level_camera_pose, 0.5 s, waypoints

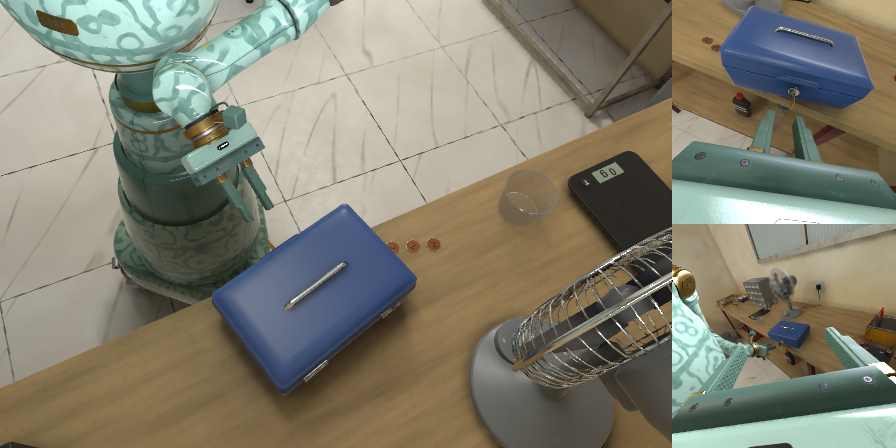R -491 353 335, 96 21 -19, -20 4 -98, 110. L -68 687 399, 53 58 -62, -76 1 -64, 26. Camera 747, 7 87 48, 100 -8 0
R377588334596521481480504402110 L483672350553558438424501436026

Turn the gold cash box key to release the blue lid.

L488678338553558438424501436026
